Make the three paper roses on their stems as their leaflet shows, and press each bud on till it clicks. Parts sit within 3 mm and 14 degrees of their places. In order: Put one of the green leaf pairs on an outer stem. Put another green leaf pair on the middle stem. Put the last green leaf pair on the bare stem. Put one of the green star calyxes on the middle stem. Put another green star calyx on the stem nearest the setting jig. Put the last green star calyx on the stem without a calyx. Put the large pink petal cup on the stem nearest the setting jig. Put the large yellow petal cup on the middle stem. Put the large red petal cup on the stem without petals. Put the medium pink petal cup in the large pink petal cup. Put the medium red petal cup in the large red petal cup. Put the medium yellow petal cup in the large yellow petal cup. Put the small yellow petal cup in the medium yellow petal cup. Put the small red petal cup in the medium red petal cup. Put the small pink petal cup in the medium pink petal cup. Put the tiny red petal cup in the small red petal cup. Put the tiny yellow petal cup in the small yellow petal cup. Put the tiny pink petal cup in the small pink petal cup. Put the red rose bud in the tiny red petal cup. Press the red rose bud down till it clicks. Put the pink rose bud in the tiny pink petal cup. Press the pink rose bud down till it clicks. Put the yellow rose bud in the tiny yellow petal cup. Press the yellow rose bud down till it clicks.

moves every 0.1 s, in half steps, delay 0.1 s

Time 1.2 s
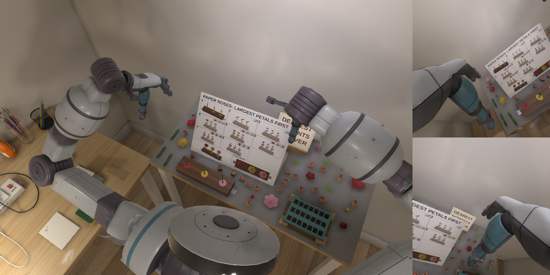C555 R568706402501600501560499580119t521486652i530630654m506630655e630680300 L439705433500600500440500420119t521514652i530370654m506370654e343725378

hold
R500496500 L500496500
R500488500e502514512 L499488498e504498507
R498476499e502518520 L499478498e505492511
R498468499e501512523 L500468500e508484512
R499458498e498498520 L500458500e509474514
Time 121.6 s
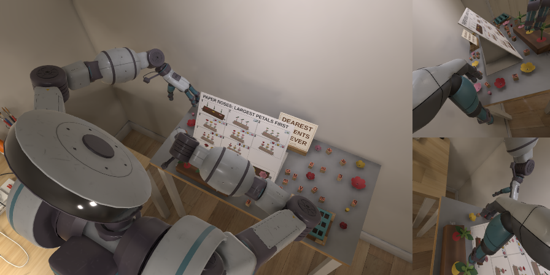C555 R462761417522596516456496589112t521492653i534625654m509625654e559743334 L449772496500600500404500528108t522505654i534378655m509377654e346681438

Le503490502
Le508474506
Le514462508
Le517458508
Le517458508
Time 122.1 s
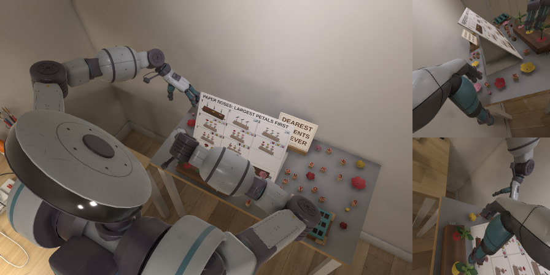C555 R462761417522596516456496589112t521492653i534625654m509625654e559743334 L449772496500600501404500528109t522506653i534378655m509377654e347677439

Le519458508
L498502499499500502500e521458506
Le523454506
Le523460506
hold
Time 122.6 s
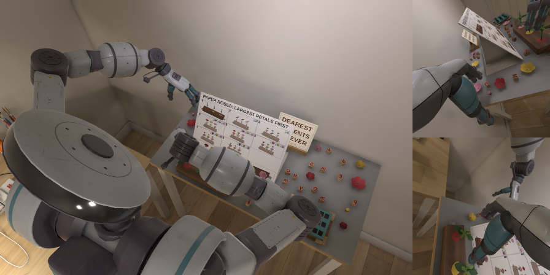C555 R462762417522596515456496589112t521492653i534625654m509625654e559742334 L449772496500600500404500528109t522506653i534378655m509377654e352666441

hold
hold
hold
L499500502
Rt500501500i500499500m500499500
R505490497t500505500i500495500m500495500 L507500503t500496500i500504500m500504500
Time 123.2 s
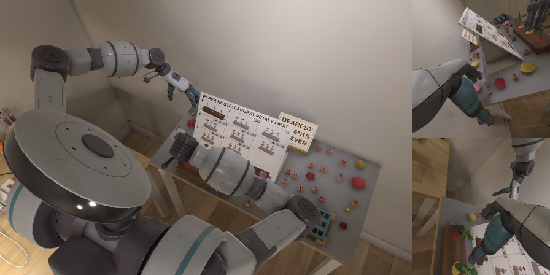C555 R462761417522596516455496589112t521492653i534625654m509625654e559743334 L449772496500600500404500528109t522506653i534378655m509377654e354663442

R515476491t500508500i500492500m500492500 L518500507t500493500i500507500m500507500
R542472480499498502500t500510500i500490500m500490500 L539510506t500490500i500510500m500510500e527520508
R575484460496496505500t500510500i500490500m500490500 L559528503t500490500i500510500m500511500e538544513
R604498447495494506500t500511500i500490500m500489500 L575544506t500489500i500511500m500511500e552566516
R614506440494492508500t500511500i500489500m500489500 L577548516500502500500t500489500i500511500m500511500e561576513
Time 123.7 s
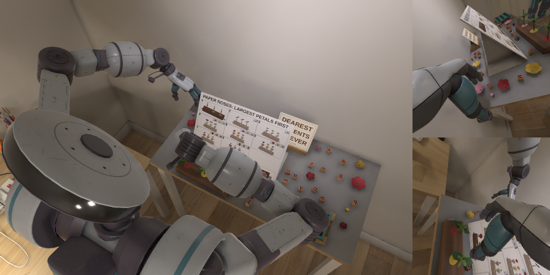C555 R469757413521597515454496589090t521503653i534613654m509614654e566739327 L456774497500600500404500528088t522496653i533389655m509388654e359668443

R617512440494492508500t500511500i500489500m500489500 L580542518498502499500t500490500i500510500m500511500e569578509
R614518440493490509500t500504500i500495500m500495500 L584538513497502498500t500497500i500505500m500505500e581562508
R611520441493490509500t500503500i500496500m500496500 L588528499498502499500t500498500i500503500m500504500
R613520442493490509500t500499500i500499500m500500501 L592518484498502499500t500498500
R614520440491490508500t500502500i500498500m500498500 L592508471500502500500t499500500m500501500e567510503
